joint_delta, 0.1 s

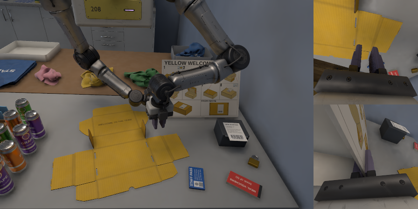R joints -22 -8 -48 73 95 -29 24, 100 248 66, 16 98 -15, 86 -6 50, 3. L joints 35 42 -78 119 42 -85 85, 323 158 137, 0 0 -100, -19 98 0, 20. Torso joints 543. Base. Camera 907 42 664, -80 14 -59, 14 99 6

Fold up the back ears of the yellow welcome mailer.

R528494504482512482509497 L499500499501498499502500 B500500500
